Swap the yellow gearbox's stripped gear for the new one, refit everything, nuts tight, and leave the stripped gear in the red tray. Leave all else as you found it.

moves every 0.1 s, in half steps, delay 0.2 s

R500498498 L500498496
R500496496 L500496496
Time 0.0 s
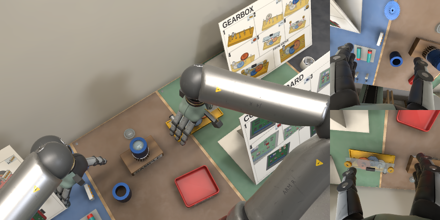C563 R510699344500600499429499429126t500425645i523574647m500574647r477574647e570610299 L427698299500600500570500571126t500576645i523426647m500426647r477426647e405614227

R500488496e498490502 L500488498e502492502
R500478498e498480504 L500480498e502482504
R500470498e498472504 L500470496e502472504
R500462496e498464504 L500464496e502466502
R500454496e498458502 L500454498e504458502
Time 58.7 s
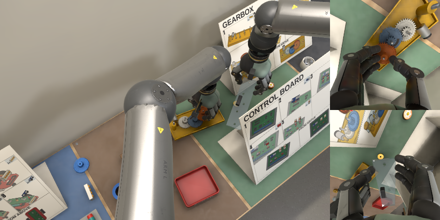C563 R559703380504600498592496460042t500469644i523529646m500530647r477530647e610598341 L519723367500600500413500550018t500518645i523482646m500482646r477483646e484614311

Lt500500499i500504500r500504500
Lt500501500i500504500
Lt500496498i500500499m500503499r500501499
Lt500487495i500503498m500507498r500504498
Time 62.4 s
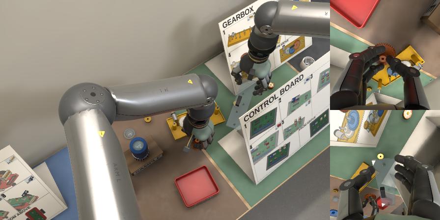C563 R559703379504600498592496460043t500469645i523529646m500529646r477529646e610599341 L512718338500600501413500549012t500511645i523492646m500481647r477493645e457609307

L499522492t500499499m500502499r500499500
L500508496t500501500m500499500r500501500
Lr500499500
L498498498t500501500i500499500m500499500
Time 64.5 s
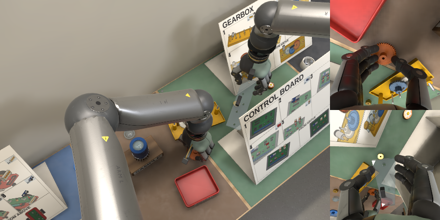C563 R559703379504600498592496460043t500469645i523529646m500529646r477529646e610599341 L511730333500600500413500549027t500523645i523479647m500478646r477479646e457616306

L500464500
L499450508500504500500e498464502
L500444522500508500500e508460507
L503450546500514500500e519464509
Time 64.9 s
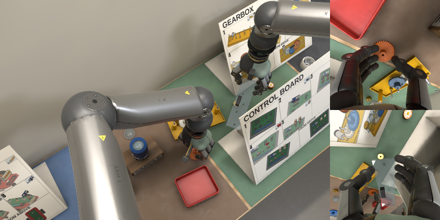C563 R559703379504600498592496460043t500469645i523529646m500529646r477529646e610599341 L511726333500600500413500549027t500523645i523479647m500478646r477479646e456613306

L503462574500522500500
L502478588500524500500
L504494588500522500500
L503500574500518500500
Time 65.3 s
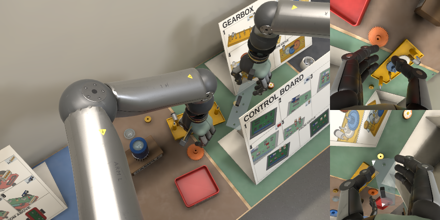C563 R559703379504600498592496460043t500469645i523529646m500529646r477529646e610599341 L511715343500600500419500558027t500523645i523479647m500478646r477479646e459605308

Rt500521494i500490498 L503500548502512500500
L500500522502506500500
L500500506
hold
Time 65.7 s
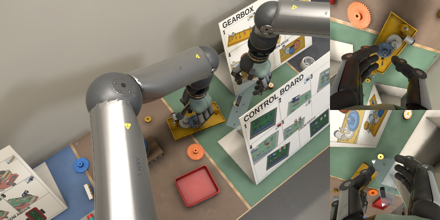C563 R559704380504600498592496461043t500469645i523529646m500529646r477529646e610599341 L512715360500600499427501568027t500523645i523479647m500478646r477479646e470606310

hold
L498498498
hold
hold
L498498496
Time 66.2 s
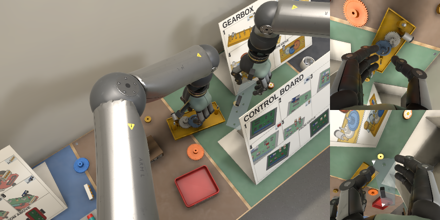C563 R559703380504600498592496460042t500469645i523529646m500529646r477529646e610598341 L512715361500600500428500569027t500523645i523479647m500478646r477479646e471606311

L496498496
hold
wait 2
L502510496
L502524496t500499500i500502500m500501500r500501500
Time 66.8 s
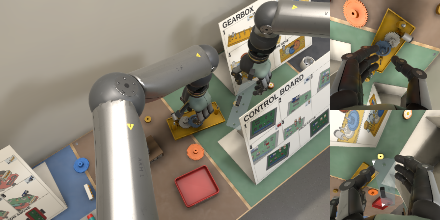C563 R559703379504600498592496461042t500469645i523529646m500529646r477529646e610598341 L511715361500600500428500569027t500523645i523479647m500478646r477479646e470606310

L502536496t500496500i500505500m500504500r500504500
L504540498
L504534496t500496500i500505500m500504500r500504500
L500522498t500496500i500505500m500504500r500504500
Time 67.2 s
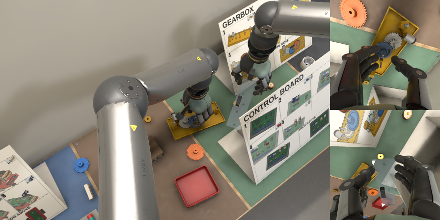C563 R559703379504600498592496460042t500469645i523529646m500529646r477529646e610598341 L512720361500600500428500569025t500522645i523480647m500479646r477480646e472609311

L498512498t500496500i500505500m500504500r500504500
L498506496t500496500i500505500m500499500r500504500
Lt500496500i500504500m500499500r500504500
L498500498t500496500m500499500r500504500
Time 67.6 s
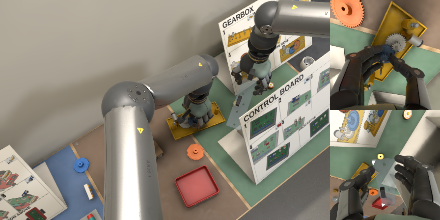C563 R559703379504600498592496461042t500469645i523529646m500529646r477529646e610598341 L513726361500600500428500569017t500518645i523486647m500483647r477485646e474614311

Lt500498499i500502499m500502499r500501499
Lt500491496i500505498m500507498r500504498
Lt500484492i500509496m500511496r500507497
hold
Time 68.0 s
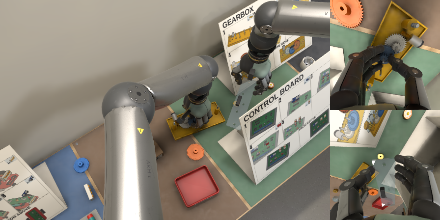C563 R559703380504600498592496460042t500469645i523529646m500529646r477529646e610598341 L512726361500600500428500569015t500514645i523490647m500482647r477489646e474614311

Lm500512496r500505498
Li500503499m500514496r500503499
Lm500516495
Li500502500r500502500
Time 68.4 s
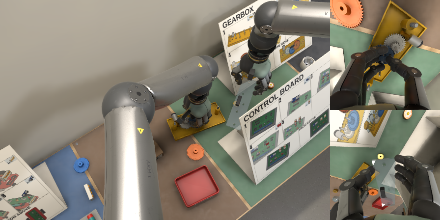C563 R559704379504600498592496461042t500469645i523529646m500529646r477529646e610598341 L512726361500600500428500569011t500510643i523498643m500481647r477495643e474614311

Lt500487495m500517495
L498494496t500487494
L498488496i500502499m500517494r500502499
L498482498t500487494m500518494
L498474498t500489495i500501500r500501500
L498464498502500502500t500490496i500499501m500517495r500499501
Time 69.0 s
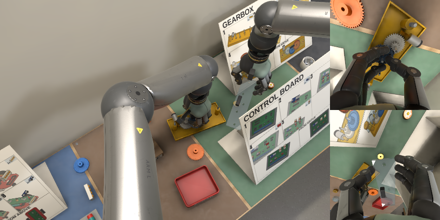C563 R559703380504600498592496460042t500469645i523529646m500529646r477529646e610598341 L512726361500600500428500569011t500509643i523500643m500481647r477497643e474613311

L498456498t500491496e500470504
L498456496t500492497e498468502
L498458498t500493498i500498501m500514496r500498501
L498468498t500495498
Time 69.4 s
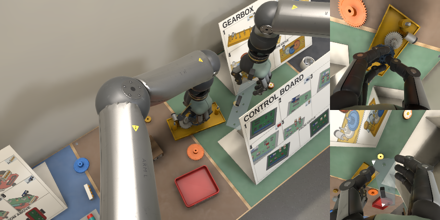C563 R559703379504600498592496460042t500469645i523529646m500529646r477529646e610599341 L512719361499600501428499569011t500509643i523501643m500481648r477498643e472608311

L500480496t500496498i500497501m500512496r500497501
L500490496t500497499i500497501m500511496r500497501
Lt500498499i500497501r500497501
Li500498501
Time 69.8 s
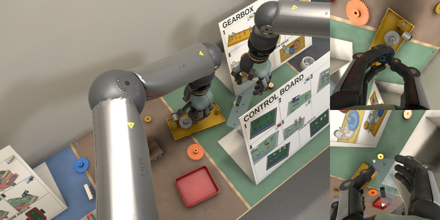C563 R559703379504600498592496460042t500469645i523529646m500529646r477529646e610599341 L512712361499600501428499569011t500510644i523499644m500481648r477496644e471603310

Lm500511496
Lt500495498
Lt500493497i500501500m500511496r500501500
L499498492t500492497
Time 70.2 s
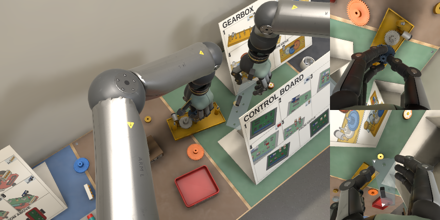C563 R559703379504600498592496460042t500469645i523529646m500529646r477529646e610599341 L512712361499600500428499569012t500512645i523496645m500483647r477493645e471603310

L497498482498498498500
L495498464498492498500
L494498443500486500500t500493498
L494498421500482500500
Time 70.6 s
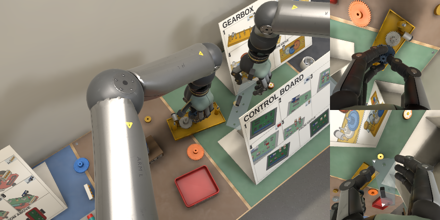C563 R559704379504600498592496461042t500469645i523529646m500529646r477529646e610599341 L513712359500600500427500569011t500512644i523497645m500483647r477494645e470603310

L491498401498478500500t500494498
Re494504502 L492498393498474500500t500495498i500499500m500510497r500499500e445502482
L492498391500474500500t500496498e449504482
L492498391500474500500m500509497e453506483
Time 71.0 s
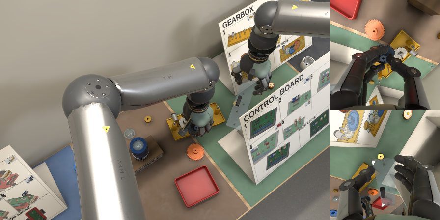C563 R559703379504600498592496461042t500469645i523529646m500529646r477529646e610599341 L511712343500600500419500559011t500512645i523497645m500483647r477494645e459603307

L492500389498474500500t500497499i500499501r500498501e461510483
L492506393498474500500t500496499m500510497r500499501e469516486
L493516401498474500500t500494498e477526488
L494520421498478500500e487528491
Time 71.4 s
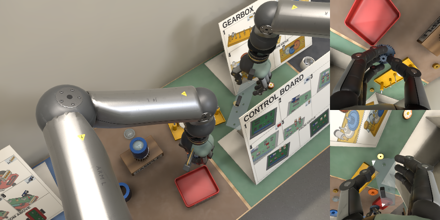C563 R559703379504600498592496460042t500469645i523529646m500529646r477529646e610599341 L510712320500600500409500542012t500512645i523496645m500483647r477493645e449604303

L496516446498486500500t500494498r500501500
L498510468500492500500t500495498m500509497
Lt500496499m500508498r500499500
Lt500497499i500499500
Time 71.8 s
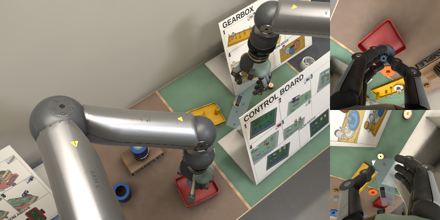C563 R558703379504600498592496460042t500469645i523529646m500529646r477529646e610598341 L509715303501600499404501527012t500513645i523496646m500483647r477493646e445609301

Lm500507498
Lt500497499
Lm500506498
L500500498
L502510498
L504522498500500502500
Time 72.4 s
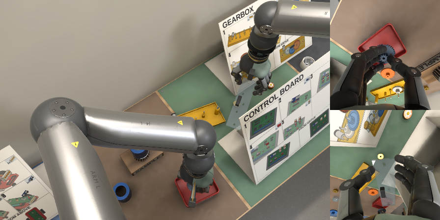C563 R559703379504600498592496461042t500469645i523529646m500529646r477529646e610598341 L509716302501600500403501525012t500513645i523495646m500483648r477492646e445610301

L506534498
L506542500
L502540498502500500500
L500530498
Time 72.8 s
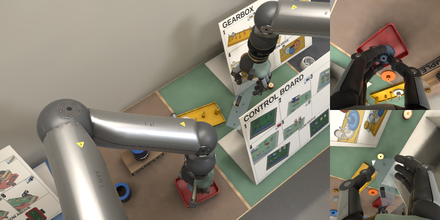C563 R559703379504600498592496460042t500469645i523529646m500529646r477529646e610598341 L510720302500600500403500525012t500513645i523495646m500483648r477492646e447613302

L500520498
L498514498t500498499m500505498
Lt500499500m500502500
L500502498t500501500m500499500
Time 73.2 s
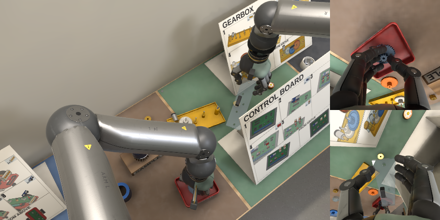C563 R559703379504600498592496461042t500469645i523529646m500529646r477529646e610598341 L510728302500600500403500525012t500513645i523495646m500483648r477492646e448619301

Li500499500r500499500
Lt500501500i500498500m500499500r500498500
Lt500501500m500499500
Lt500504500i500496500m500497500r500496500
Lt500507499i500491500m500494499r500493500
Lt500508499i500486501m500493499r500489501
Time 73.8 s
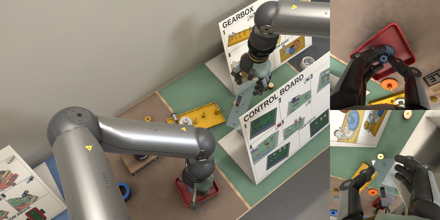C563 R559703379504600498592496460042t500469645i523529646m500529646r477529646e610598341 L510729302500600500403500525016t500515646i523493646m500481648r477490646e448620301

Lm500496499
Lm500499500
Lm500502500
Lm500503500
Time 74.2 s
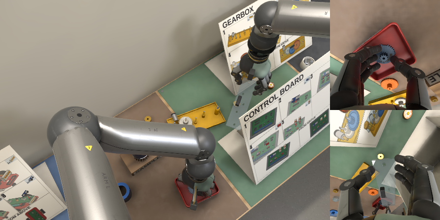C563 R559703379504600498592496460042t500469645i523529646m500529646r477529646e610598341 L510729302500600500403500525027t500521645i523484646m500476647r477483646e448620301

L500498498
L500496498
hold
hold
hold
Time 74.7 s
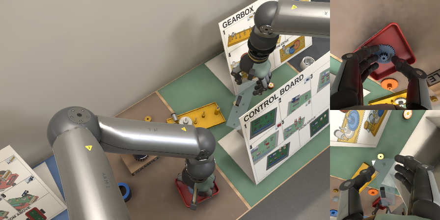C563 R559703379504600498592496461042t500469645i523529646m500529646r477529646e610598341 L510729302500600500403500525027t500523645i523479647m500478647r477479647e448620301

L498492498
L498484498
L498472498e494474504
L492462497
L472460498
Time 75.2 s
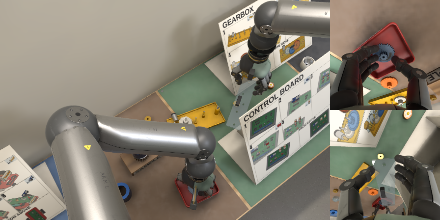C563 R559703379504600498592496461042t500469645i523529646m500529646r477529646e610598341 L510728302500600500403500525027t500523645i523479647m500478647r477479647e448618301

L448462498
L422472500
L398480503
L385486504
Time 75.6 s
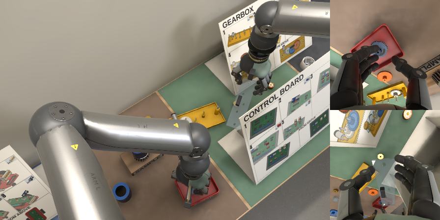C563 R559703380504600498592496460042t500469645i523529646m500529646r477529646e610599341 L506720302500600500403500525027t500523645i523479647m500478647r477479647e441611299

L383488508e415474420
L383488512e427472421
L385488516e436482417
L384488518e440504412
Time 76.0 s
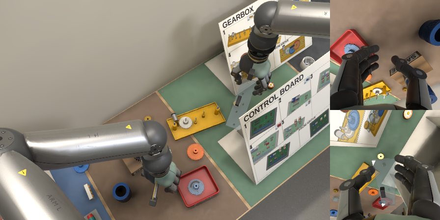C563 R558703379504600498592496460042t500469645i523529646m500529646r477529646e610599341 L484716303500600500403500525027t500523645i523479647m500478647r477479647e422606283

Re494496500 L384488518e450506420
L386490518e466496435
L390496520e479494454
L396504525e488500471
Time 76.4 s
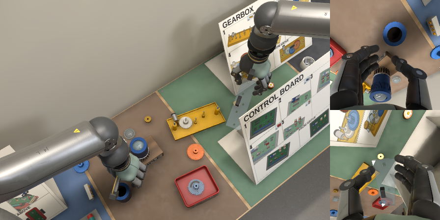C563 R558703379504600498592496460042t500469645i523529646m500529646r477529646e610598341 L455714306500600500403500525027t500523645i523479647m500478647r477479647e409604263

L406508531e493498487
L413514534e498512500
L417518534e503522508
L426518531
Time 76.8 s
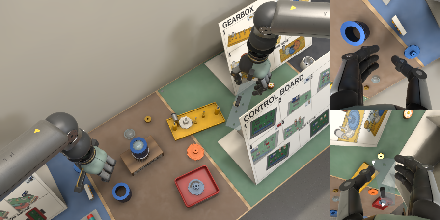C563 R558703379504600498592496461042t500469645i523529646m500529646r477529646e609598341 L431714312500600500403500525027t500523645i523479647m500478647r477479647e405603255

L436514528
L457510519
L475504510
L490500505
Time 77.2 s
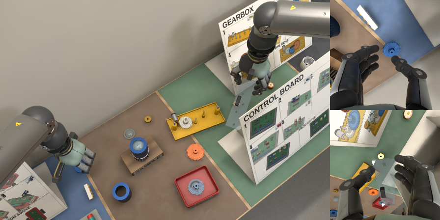C563 R558703379504600498592496461042t500469645i523529646m500529646r477529646e609598341 L416718318500600500403501525027t500523645i523479647m500478647r477479647e406607257

hold
hold
hold
hold
